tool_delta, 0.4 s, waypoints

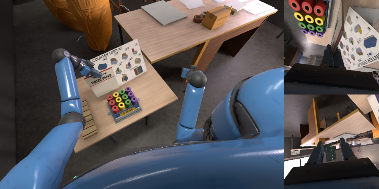R 281 565 505, 16 60 78, -98 0 21, 47. L -269 591 494, 49 85 22, -49 6 87, 7. Base. Camera 1755, 0 86 51, 100 0 0

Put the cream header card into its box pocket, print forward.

R500500500 L452477538501498499494 B500500500
